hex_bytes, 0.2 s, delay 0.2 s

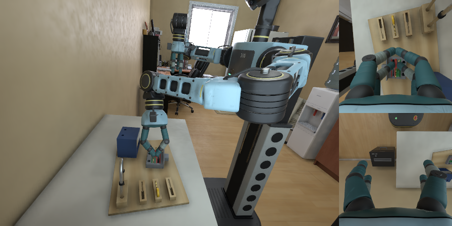R 42 107 848, 0 100 0, 6 0 -100, 112, tips 19 -66 131, 19 66 131, -19 66 131, -19 -66 131. L -16 312 409, 11 91 -39, -99 10 -4, 0, tips 19 6 130, 19 -6 130, -19 -7 131, -19 10 131. Base. Camera 394, 4 39 92, 100 -9 0

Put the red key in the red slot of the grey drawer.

8008008008008008000008008008008008008008008008008008008007F67FE804800800800FFF800800800800800800800800800800800800800800800
